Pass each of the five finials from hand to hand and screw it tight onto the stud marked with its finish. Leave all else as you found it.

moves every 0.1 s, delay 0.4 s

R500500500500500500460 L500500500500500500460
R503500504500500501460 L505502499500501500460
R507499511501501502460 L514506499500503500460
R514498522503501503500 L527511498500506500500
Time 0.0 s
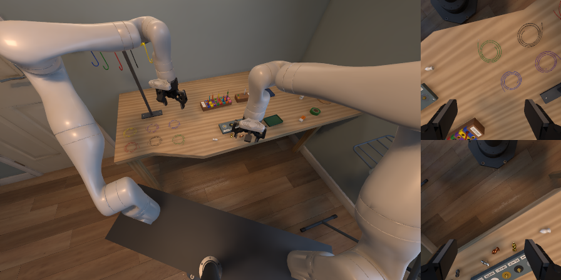C554 R542641351500600500404500528086e576529288 L454625391500600500404500528085e395539340

R520496533504501505500 L540516496500510500500
R526496540504502506460 L548519495500512500460
R528496542505502506461 L551519495500512500460
R526496541505502507500 L549519496501511500500
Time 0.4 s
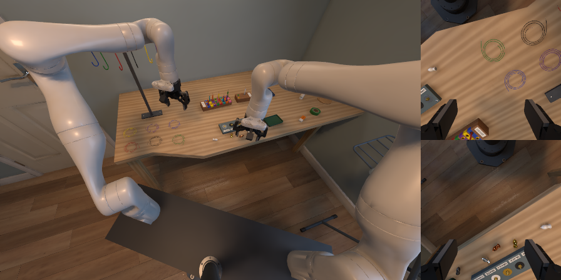C554 R544640355498600501404498529085e577529288 L459627391500600500405500531085e396540341

R527495542505502507500 L550519495501512500500
R527496543505502507500 L550519496500512500500
R526496542505502507500e519516518 L550519496500512500500e540520521
R526496541505503507500 L551520496501512500500e541521518
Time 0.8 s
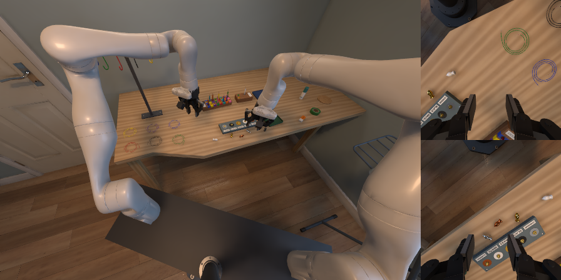C554 R556638375488599509406486531046e587534296 L483636388500600500413500550031e412546355

R525496539505502506500 L551520495501511500500e543521515
R520497531504501505500 L550519495500511499500
R512498520503501504500 L549519495500512499500
R506499511 L549520495501512500500
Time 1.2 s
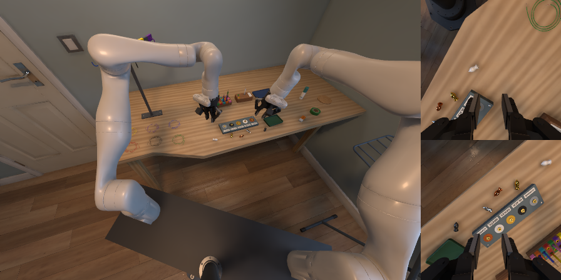C554 R567636391480597515409476532030e594539302 L502644387500600499423500563030e426552362

L550520495501512500500
L545523496501512500500
L536529497501511499500
L524529498500509499500
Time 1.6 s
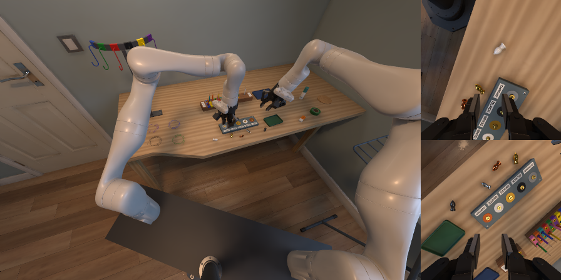C554 R574635403473594520411468533030e601547309 L525653385500600499435500576030e446562368

R500499500 L509522500500506499500
L501513501501503499500
L499505501
hold
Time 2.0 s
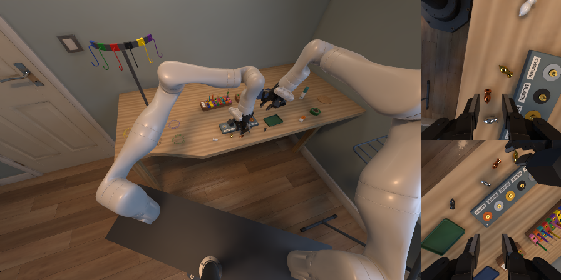C554 R575635404473594521411468533030e602547310 L543664383499600499450500586030e466573368

hold
hold
hold
L500504500
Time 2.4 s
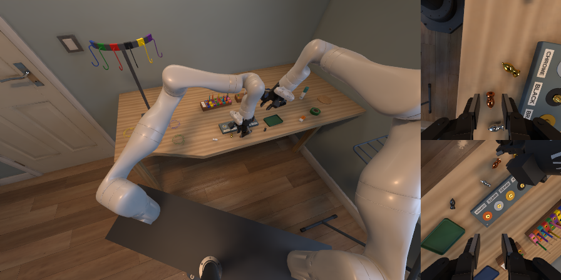C554 R575635404473594521411468533030e602547310 L544669383500600500454500589030e468577369

L500509500e500508504
L500514500
L501514500500501500500
L501511500
L500508499
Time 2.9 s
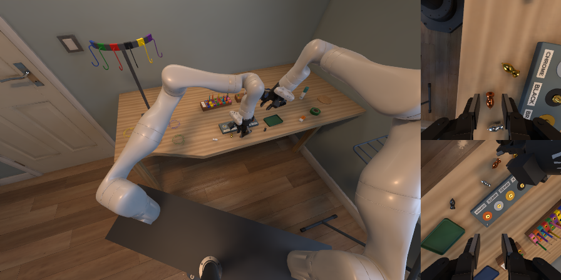C554 R575635404473594521411468533030e602547310 L544670383500600500453500589030e468577369

hold
L500500500
L500500500500500500470
hold
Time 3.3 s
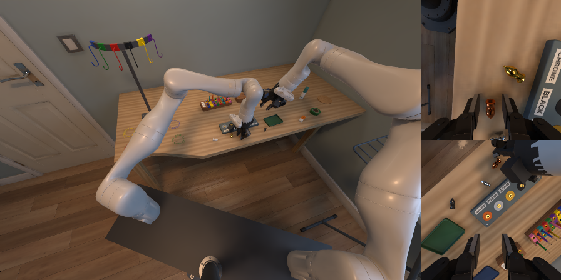C554 R575635404473594521411468533030e602547310 L544676383500600500454500589030e468581371

hold
hold
hold
hold
hold
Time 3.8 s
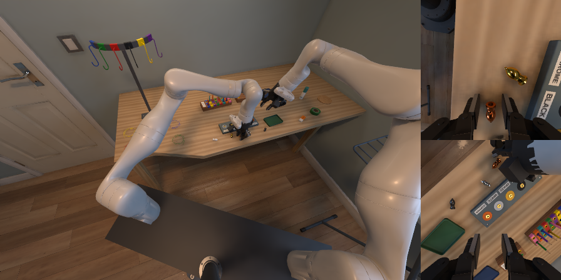C554 R575635404473594521411468533030e602547310 L544676383500600500454500589027e468581371

hold
L500491500501499498500
R499500500 L501482501503499494500
R498500501 L503475505506499490500
R497501502 L505476507508499487500
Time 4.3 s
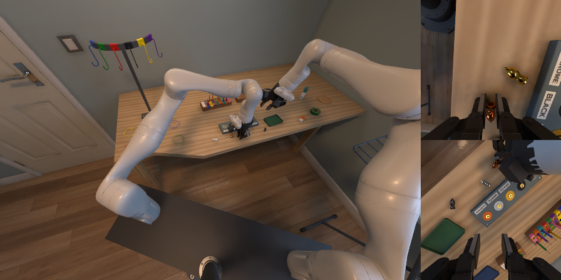C554 R575635404473594521411468533030e602547310 L544676383500600500454500589013e468581371

R496502502 L507479511510498485500
R495502502 L508483512510498485500
R494502502 L508487513509499485500e471487500
R493502502 L509488514509499484500e472489500
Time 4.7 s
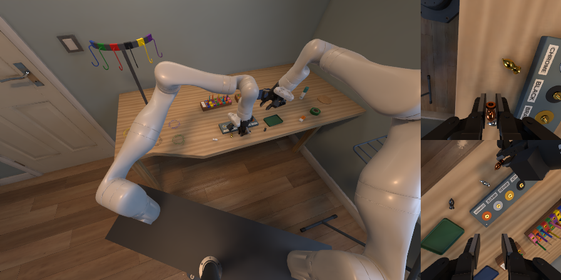C554 R574635404473594521411468533030e602547310 L545669384510599507453499588013e462575370

R492502504 L509489514509498484500e476488497
R492502504 L509489513509498484500
R494501503 L507490512508499486500
R495501502 L505492509506499489500
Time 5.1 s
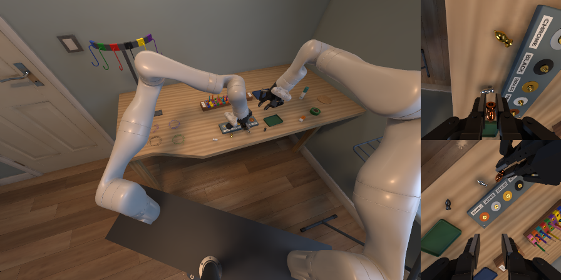C554 R572636405473594521411468533030e600548311 L549661390532592522450497587013e449566369

R496502502 L505493508506499490500
R496502502 L505493508506500490500
R497500502 L504494507505500491500
R498500501 L504496507504499492500
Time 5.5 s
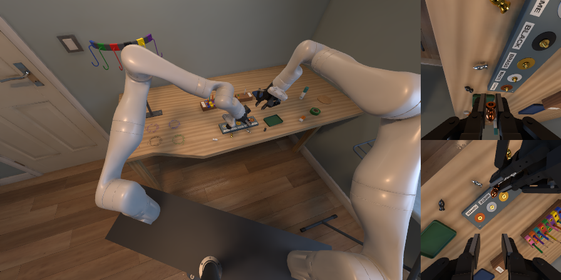C554 R569637407474594521411468533030e598550313 L553656395551579534447498585013e440561367

R498501501 L505495506504499492500
R498501501 L505494508505499492500e485529518
R497500501 L505493509506500491500e482540522
R498500501 L506493508506499490500e482543521
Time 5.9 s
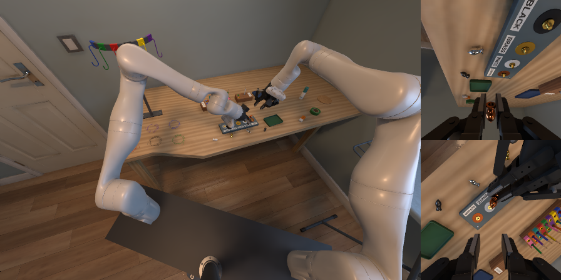C554 R567637407473594521411468533030e597550313 L555654398561568540446499584013e437562369

R499500501 L505493507505499491500e487536516
L503495506503499493500
R499500500 L501498503502500496500
hold
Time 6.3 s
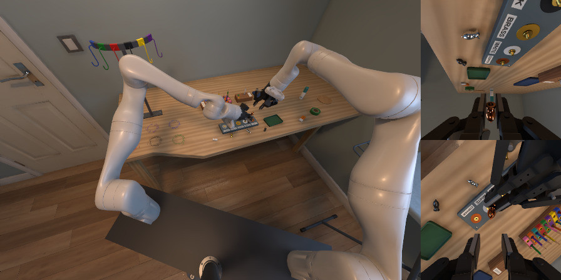C554 R566637408473594521411468533030e597551314 L557651402569556546445499584013e430576377

hold
hold
R498503499
R496507497500500499500
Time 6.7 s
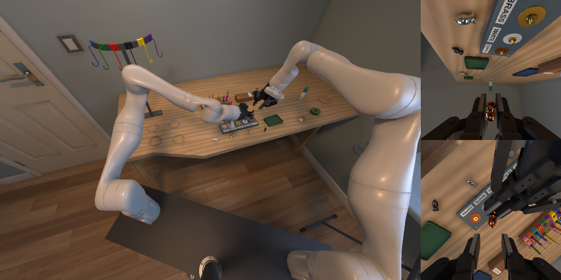C554 R566637408473594521411468533030e597551314 L558649403572550548445500584013e427583379

R493511496
R493511497
R495510497
R497506498
R498502499
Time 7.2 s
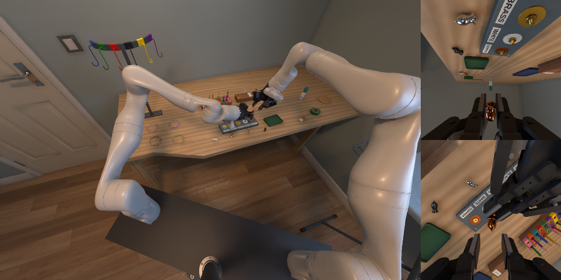C554 R564640407474594521411468533030e596551314 L558649403572550548445500584013e427584380

hold
hold
R500500500500500500470
hold
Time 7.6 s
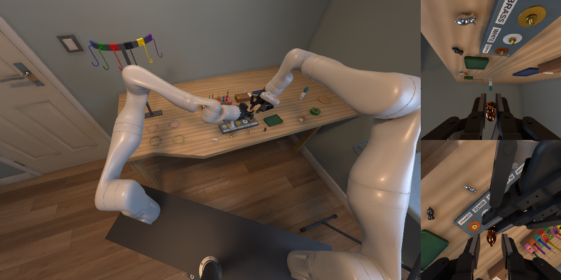C554 R563643406474594521411469533030e595550314 L558649403572550548445500583013e427584379

hold
hold
hold
hold
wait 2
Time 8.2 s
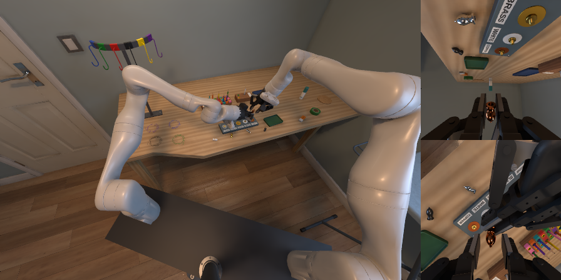C554 R562643406474594521411468533029e595550313 L558649403572550548445500583013e427584380

hold
hold
L500500500500500500517
hold
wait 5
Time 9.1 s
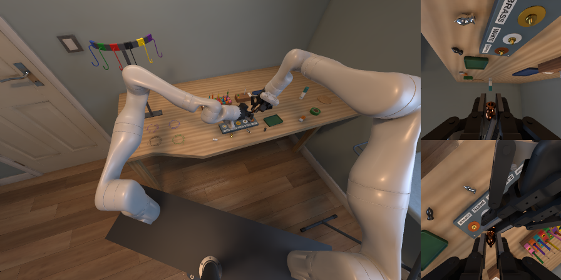C554 R562643406474594521411469533013e595550313 L558649403572550548445500583013e427584380

hold
R501499500500500499500 L497499498
R503496501501500498500 L491497494
R504499504504500494500 L479497491497498500500
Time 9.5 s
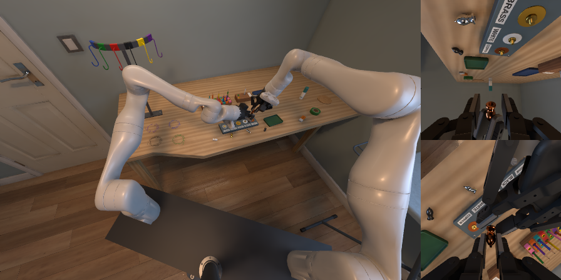C554 R562643406474594521411468533013e595550313 L558649403572550548445500583030e427584379

R506510509507500489500 L465500490492496499500
R506521513509500486500 L454503493489494498500e459493493
R507523515510500485500 L451506494486492498500e456493490
R506522515511500485500 L451506494485491499500e457490487
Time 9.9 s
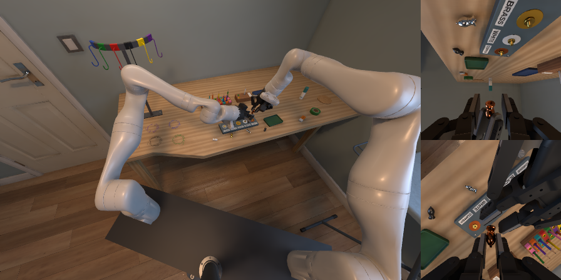C554 R563642406477595522410470532013e594549312 L555649401572550548445500583030e424582379

R505523514511501485500 L450506495485491499500
R504524512510501487500 L450506495486491499500
R503524508507500490500 L450507495486490499500
R503521503505500493500 L450507495485490499500e461484474
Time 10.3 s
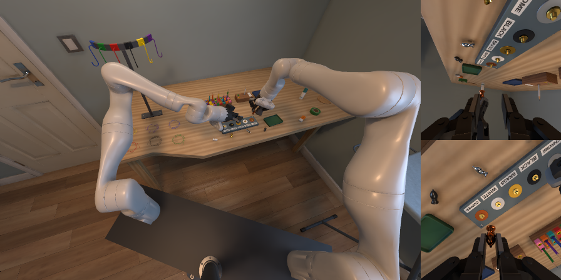C554 R566650411493594533406483529013e586549312 L538650398569556546438514577030e410579376

R501514500503500496500 L449507496485490499500e462482471
R500506500 L451505496487490500500e467480469
R500502500500500499500 L454506495488490500500
L462505496489491500500
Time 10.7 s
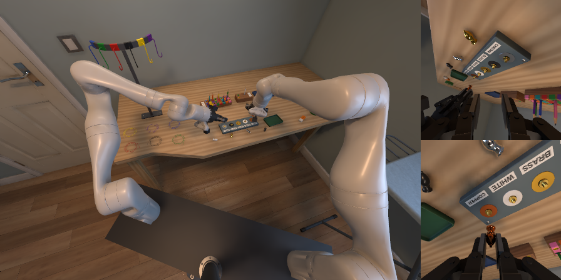C554 R568660417510589545404497528013e572551313 L516652396564564543428530562030e391574367

L474504498492494500500
L487502499496497500500
L494501500
hold
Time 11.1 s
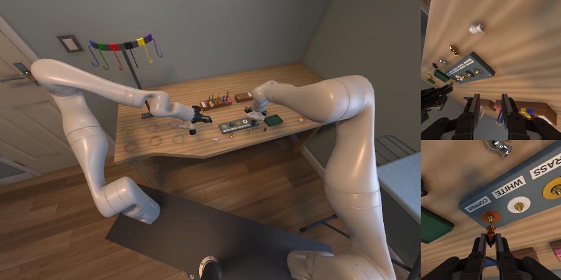C554 R568664417514587548404500528013e568552313 L494655394558572539420542542030e376566354

hold
R500502501
R500504501
R500506500500500499500
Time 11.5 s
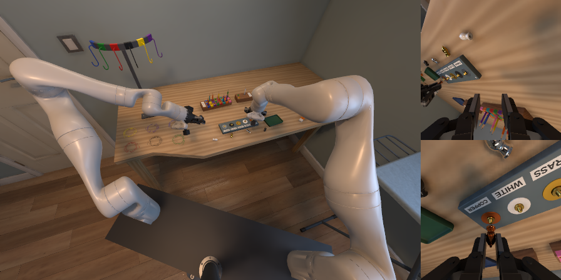C554 R568664417514587548404500528013e568552313 L486656393556574537418545534030e372563349

R500505500
R500504500
R501502500500502500500
R500502501500509500500
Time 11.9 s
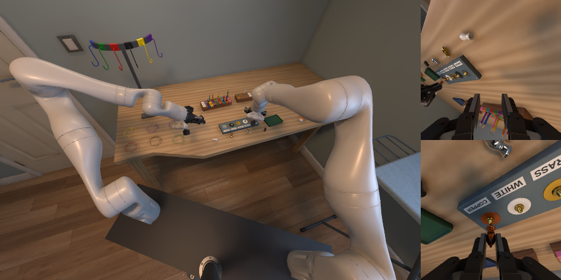C554 R568666417514587547404500528013e567553314 L486656393556574537417545534030e372563349

R500502501500515500500
R500502501500518500500
R500502501501519500500
R500502501501519500500
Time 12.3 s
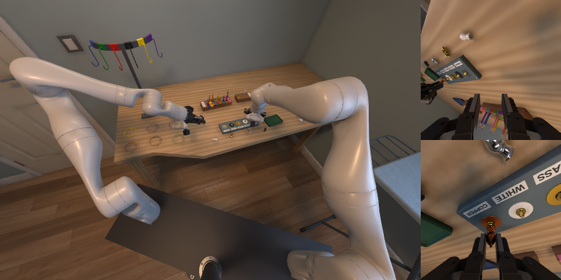C554 R568667417516587547405501531013e564555314 L486656393556574537417545534030e372563349

R500502501501519500500e480521506
R500502501500519500500e482523508
R500501501501519500500
R500499501501519500500
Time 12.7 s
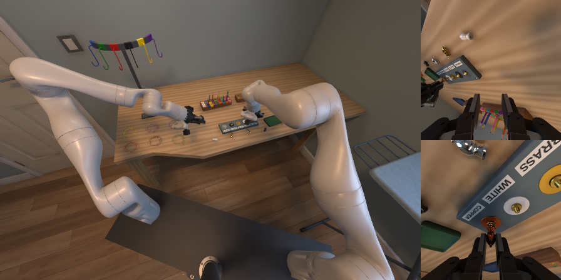C554 R568667417527587542415501553013e556560315 L487656393556574537417545534030e372563349

R500498501501517500500
R500497501501511501500
hold
hold
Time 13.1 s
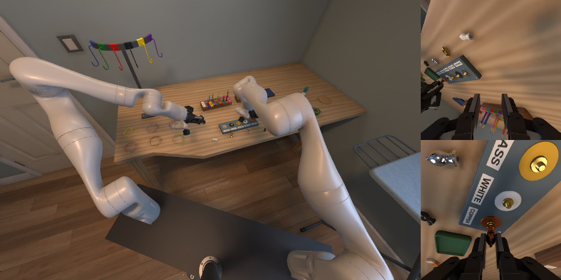C554 R567667417540587530438501578013e548574320 L487656393556574537417545534030e372563349

R500497500500500500510 L500500500498498500500
R500498501500500500505 L500500500495495500500
R498502503501500500500 L500500500491491500500
R495506504 L499501500488488500500
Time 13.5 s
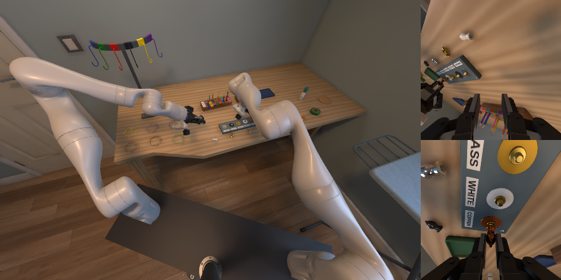C554 R567667417543587525449501586013e548578322 L487656393556574537417545534030e372563349

R490506501 L499501500487487501500e512494504
R485506495 L500500500488486501500e512495505
R488505490 L501500499488486501500e514494504
R497504488 L499501500488485501500e514493504
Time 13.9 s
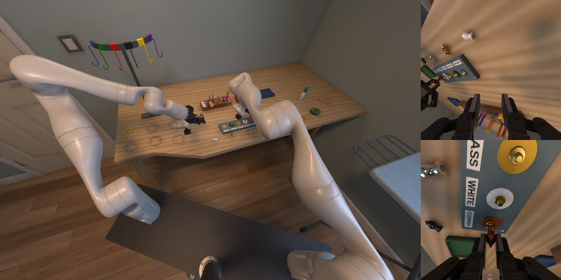C554 R567667418543587525449500586018e548579323 L486656393552578535415548521030e376560349

R511503495 L499500500488485502500
R516501505 L500501499489485502500
R521502508 L500501500489485502500
R519503507 L500500500490485502500
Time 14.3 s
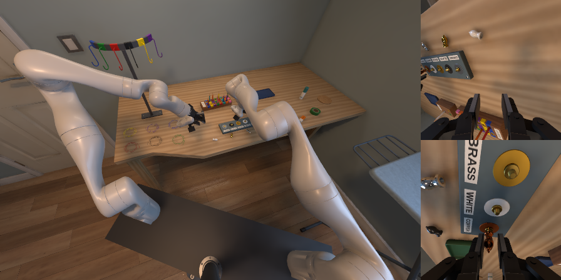C554 R564668416543587525449500586018e546578321 L486656393545584530413549496030e380558351

R510503509 L499500500490485503500
R500503509 L500500499490484503500
R489502503 L499500500491484503500
R484500495 L500500500492484503500
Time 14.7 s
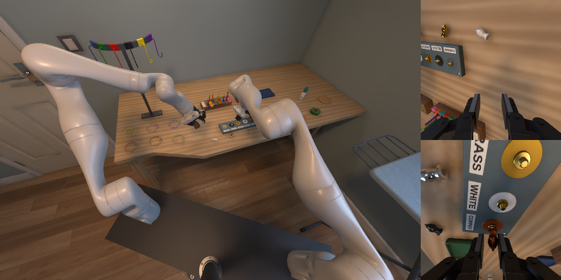C554 R569668417542587526448500586019e549577322 L486656393536590524417542464030e389554352

R479500493 L499501500492484503500
R480500492 L499500500492484504500
R489500490 L499500500492483504500
R499500489 L500500500493483504500e518499505
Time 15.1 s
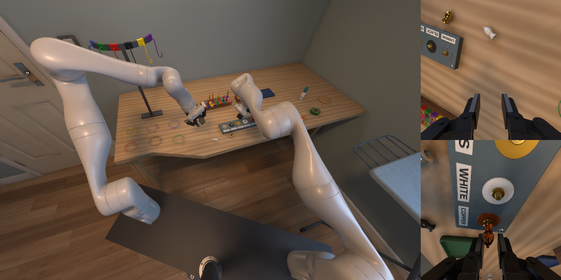C554 R570668419543587525449501586019e550581325 L486656392528594518426533442030e394552354

R509500496 L499501500493484505500
R515500505 L500501499493484505500
R521500508 L500500499494483505500
R520501508 L500499500495483505500
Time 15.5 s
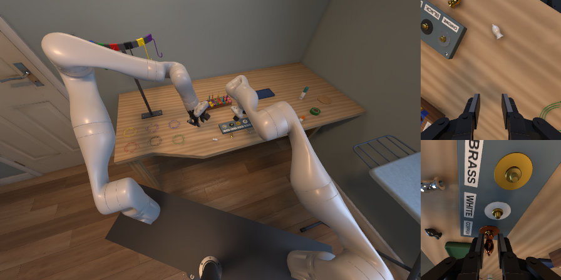C554 R564669415543587525449500586018e546578321 L485656392519597512443521421030e403549355

R511501509 L500500500495484506500
R501501510 L500500500496485506500
R489501504 L500500499497489504500
R484501495 L499500500499493503500
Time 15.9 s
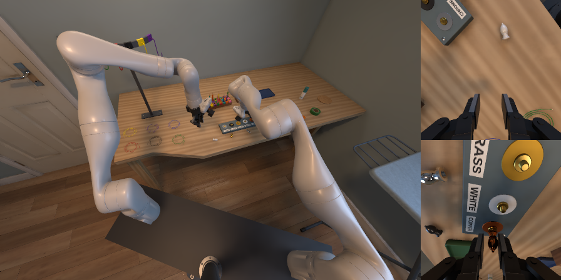C554 R569668417542587526448500586019e549577322 L485657392508600505467508406030e413549357

R479501492
R480501491 L500500500500499500500
R489500490 L499500500
R499500490
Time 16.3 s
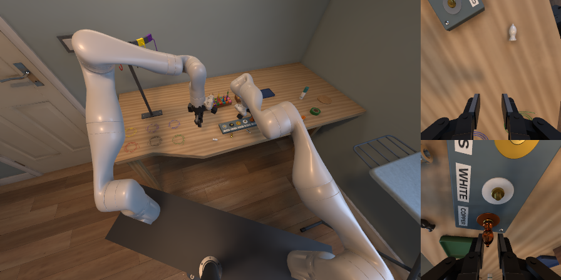C554 R570669419543587525449501586019e550581325 L485656392501600500485501401030e419548358

R510500496
R516500505
R521500508
R521501508
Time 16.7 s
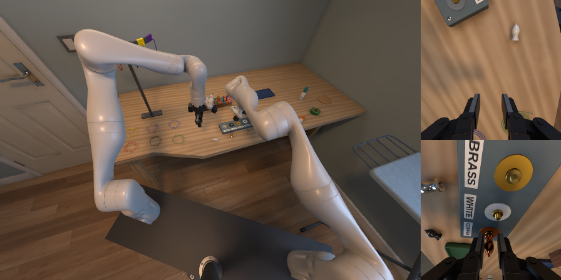C554 R564669415543587525449500586018e546576320 L485657392500600500489500401030e420548358

R510501509
R501501510
R490501504
R484500495
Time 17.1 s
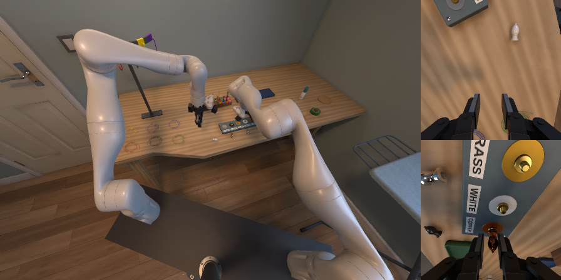C554 R568669416542587526448499586020e549576322 L485657392500600500489500401030e420548358

R479500492
R480500492
R490500491e488489489
R499499490
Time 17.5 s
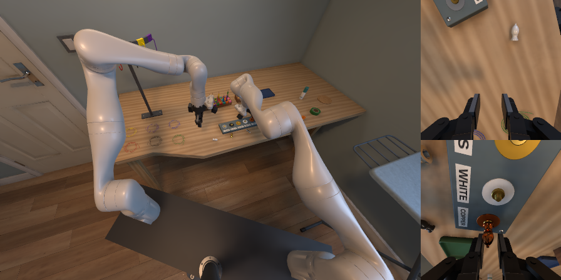C554 R570669419543587525449501586019e551581325 L485657392500600500489500401030e420548358

R509499496
R516500505
R521500508
R521500508
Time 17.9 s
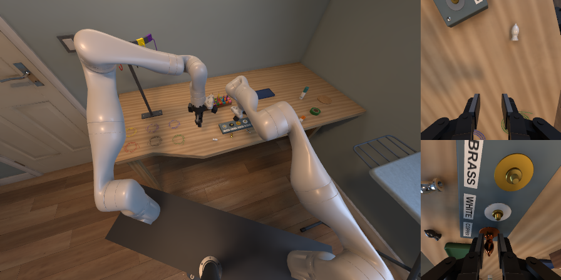C554 R564669415543587525449500586018e546578321 L485657392500600500489500401030e420548358

R510501509
R501501510
R490501504
R484500496
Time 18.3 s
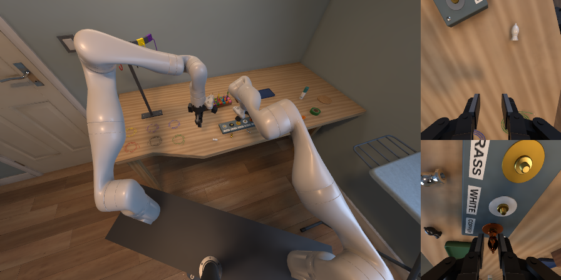C554 R569669417542587526448500586019e549577322 L485657392500600500489500401030e420548358

R480500493
R481500493
R491499491
R500499490
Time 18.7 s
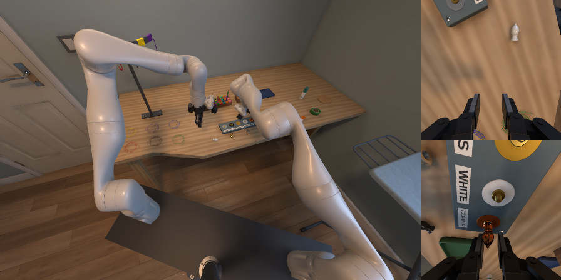C554 R570669419543587525449501586019e550581325 L485657392500600500489500401030e420548358

R509500495
R513501502500500500500
R513501503
hold
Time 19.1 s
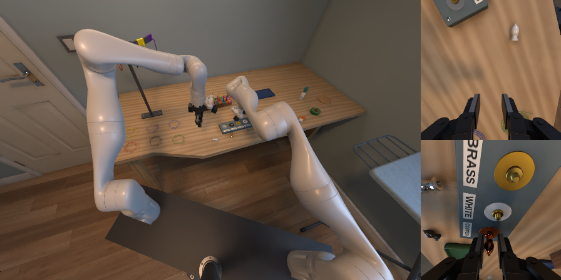C554 R565669415543587525449500586018e546576320 L485657392500600500489500401030e420548358

hold
R510501502500497499500
R514501506500494499500
R510501509499493499500
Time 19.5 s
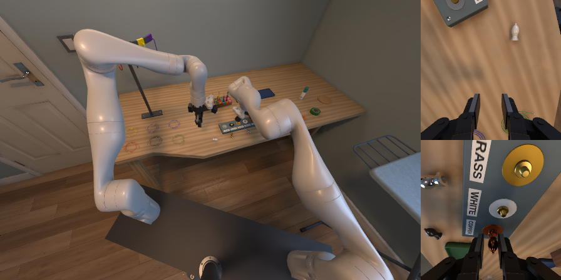C554 R567669416542587526448499585019e547576321 L485657392500600500489500401030e420548358

R500500510499492499500
R490500504500491500500
R486499495500492500500
R483499491501491501500
